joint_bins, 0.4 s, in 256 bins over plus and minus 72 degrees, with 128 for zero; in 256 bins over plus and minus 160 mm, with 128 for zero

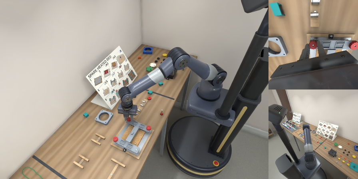R joints -50 59 50 0 70 -58, 451 466 880, 1 1 -100, -95 -31 -1, 28. Torso joints 480. Base. Camera 65 975 1753, 39 -60 -70, -87 -49 -6

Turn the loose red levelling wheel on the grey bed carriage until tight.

128 128 129 129 127 212 0 128 128 128 128
